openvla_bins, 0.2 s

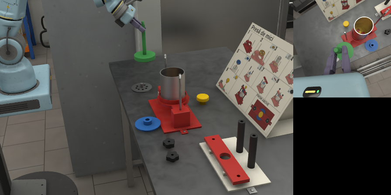R -18 -255 1397, 75 60 26, -7 47 -88, 13. Base. Camera 736, -5 -88 -47

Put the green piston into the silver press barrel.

133 134 102 129 133 131 0 128 128 128
